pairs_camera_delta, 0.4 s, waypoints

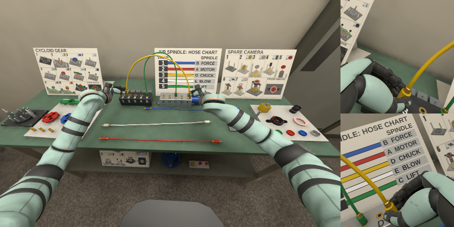R 110 -109 611, -66 -6 75, 66 -52 54, 10, tips 13 27 104, 16 49 106, 3 49 105. L -245 -125 629, 70 -5 71, 61 57 -56, 10, tips 14 -26 104, 18 -50 106, 3 -49 105. Base. Camera 515, -1 -67 -74

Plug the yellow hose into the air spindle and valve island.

R: position x=-32 y=-37 z=+39 rotation rx=+7.2 ry=+1.3 rz=+12.9 grip=-10 thumb thumb_x=+2 thumb_y=+19 thumb_z=-7 index index_x=+0 index_y=-13 index_z=-5 middle middle_x=+0 middle_y=-4 middle_z=-2 | L: position x=+16 y=-31 z=+34 rotation rx=+7.8 ry=-0.8 rz=-12.5 grip=-10 thumb thumb_x=+2 thumb_y=-17 thumb_z=-6 index index_x=-1 index_y=+12 index_z=-5 middle middle_x=+0 middle_y=+5 middle_z=-3 | base forward=+0 left=+1 turn_left=+0.0
